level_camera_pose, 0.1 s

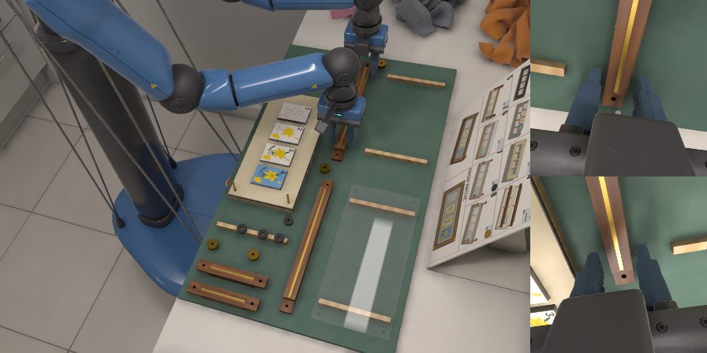R 58 1032 817, 0 100 0, 94 0 -33, 36. L 133 1032 1035, 0 100 0, -95 0 33, 36. Base. Camera 1074, -9 82 57, 99 11 0
R514758454500600500594500467036 L533758509500600500405500533036 B500500500

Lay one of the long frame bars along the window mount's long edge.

R514759454500600500594500467036 L533759508
